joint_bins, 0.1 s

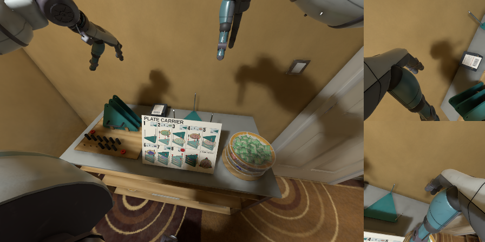R joints 110 22 -67 108 69 -109 78, 597 70 590, 0 0 -100, 100 0 0, 119, tips 21 -14 152, 30 130 154, 6 130 155. L joints 37 101 -12 122 69 -71 15, 535 566 501, 9 48 -87, -99 15 -2, 119, tips 21 14 152, 30 -130 154, 6 -130 154. Torso joints 555. Base. Head 22 46. Camera 120 30 707, 65 26 -72, 37 -93 0

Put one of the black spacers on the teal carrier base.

127 128 128 128 128 128 128 255 128 128 128 128 128 128 128 128 128 138 133 108 132 121 137 129 255 128 128 128 128 128 128 128 128 128 129 128 128 128 128 128
